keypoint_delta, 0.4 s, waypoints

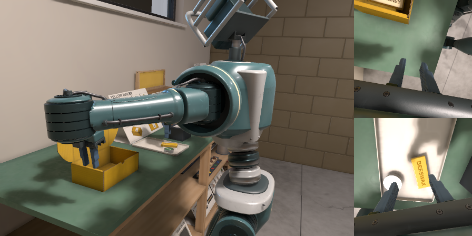R -30 444 1441, 1 100 0, 13 0 99, 63. L -262 364 828, 8 98 15, 91 -1 -42, 30. Base. Camera 526, 1 24 97, 100 -5 0

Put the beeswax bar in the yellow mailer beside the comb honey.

R512505519502500500500500501 L500500500
